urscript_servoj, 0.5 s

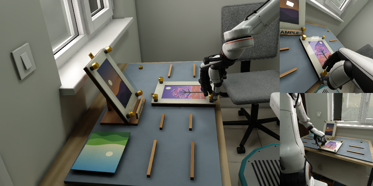R joints -29 -1 119 -62 85 86, 491 90 71, -2 2 -100, 39 -92 -2, 25, tips 21 43 177, 34 90 178, 9 90 178, -14 57 94, -30 55 85. Torso joints 327. Base. Camera 647 1109 632, 12 -88 -47, -99 -8 -10
servoj([-0.4998, -0.0179, 2.0719, -1.0850, 1.4771, 1.5088])
rq_move(208)
set_thumb([0.021, 0.043, 0.177])
set_index([0.034, 0.090, 0.178])
set_middle([0.009, 0.090, 0.178])
set_ring([-0.014, 0.057, 0.094])
set_little([-0.030, 0.055, 0.085])
set_torso([0.327])
set_base([0.000, 0.000, 0.0000])

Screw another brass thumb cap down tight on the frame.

servoj([-0.3411, -0.2975, 2.3393, -0.8081, 0.7666, 0.8400])
rq_move(207)
set_middle([0.009, 0.089, 0.178])
set_base([0.000, 0.000, 0.0001])
